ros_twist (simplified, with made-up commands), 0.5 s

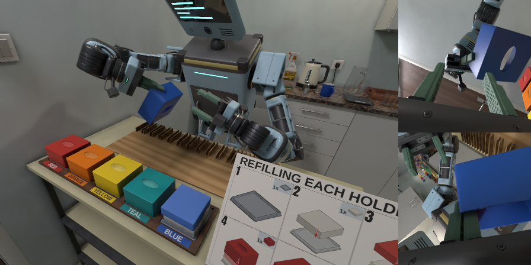R 488 -40 1147, -64 63 -45, 2 -56 -83, 1. L 467 101 1128, 4 -94 33, -2 -33 -94, 58. Base. Camera 988 368 1339, -78 -39 -49, -47 88 5

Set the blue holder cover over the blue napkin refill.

right_twist: {linear: {x: 0.016, y: 0.084, z: 0.070}, angular: {x: 0.45, y: 0.02, z: -0.05}}
right_gripper: {position: 0.000}
left_twist: {linear: {x: 0.000, y: -0.007, z: 0.002}, angular: {x: -0.04, y: -0.04, z: -0.03}}
left_gripper: {position: 0.058}
cmd_vel: {linear: {x: 0.000, y: 0.000}, angular: {z: 0.000}}
